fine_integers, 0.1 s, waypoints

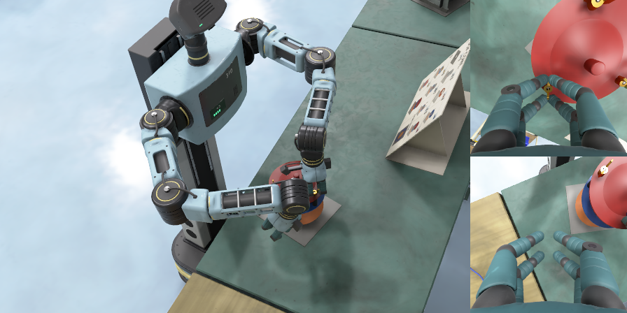R 473 -261 1011, -33 9 -94, 25 97 0, 13, tips 18 -14 131, 19 15 131, -19 15 131, -19 -15 131. L 477 -78 974, 0 0 -100, -67 74 0, 0, tips 18 6 130, 19 -7 131, -19 -8 130, -19 6 131. Base. Camera 1009 -953 2292, -46 49 -74, 81 57 -13
47258,-26059,101126,-3565,-27709,-608,1279,1821,-1429,13079,1857,1471,13072,-1857,1482,13126,-1857,-1484,13116,47696,-7821,97351,-11257,29308,33,0,1836,640,13026,1857,-738,13068,-1857,-802,13047,-1857,617,13098,0,0,0

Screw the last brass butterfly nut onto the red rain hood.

47315,-26046,101099,-3564,-27709,-608,1308,1821,-1514,13084,1857,1509,13082,-1857,1470,13131,-1857,-1547,13134,47660,-7844,97294,-11211,29338,45,0,1880,227,12876,1907,27,12737,-1807,-113,12755,-1807,8,12828,-16,4,3
